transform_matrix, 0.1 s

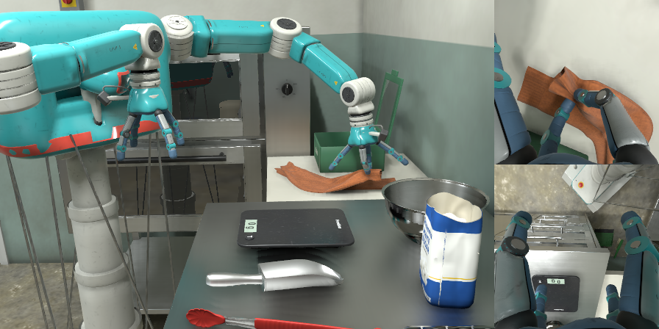R 290 15 220, 0 0 -100, 0 100 0, 126, tips 0 -73 123, 72 0 123, 0 72 123, -72 0 123. L 466 570 65, 14 6 -99, 38 -92 0, 2, tips 0 4 122, 98 0 106, 0 -11 123, -98 0 106. Base. Camera 1098 -490 460, -69 66 -29, 70 71 -4
right matrix: -1.000 0.000 -0.001 0.290 0.000 1.000 0.001 0.015 0.001 0.001 -1.000 0.220; gripper: 0.126; thumb: 0.000 -0.073 0.123; index: 0.072 0.000 0.123; middle: 0.000 0.072 0.123; ring: -0.072 0.000 0.123
left matrix: 0.913 0.381 0.144 0.466 0.376 -0.925 0.062 0.570 0.157 -0.002 -0.988 0.065; gripper: 0.002; thumb: 0.000 0.004 0.122; index: 0.098 0.000 0.106; middle: 0.000 -0.011 0.123; ring: -0.098 0.000 0.106
base: 0.000 0.000 0.000

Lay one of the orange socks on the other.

left matrix: 0.863 0.483 0.148 0.464 0.476 -0.876 0.080 0.595 0.168 0.002 -0.986 0.065; gripper: 0.000; thumb: 0.000 -0.002 0.117; index: 0.099 0.000 0.106; middle: 0.000 0.002 0.116
